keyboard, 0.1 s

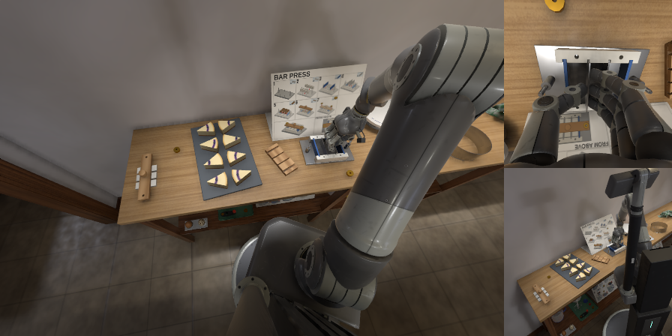R 373 688 500, -10 99 0, -99 -10 -10, 0, tips 0 -12 175, 30 10 178, 0 10 178, -30 10 178. Base. Camera 755, 0 88 47, 100 0 0

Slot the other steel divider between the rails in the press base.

> f7
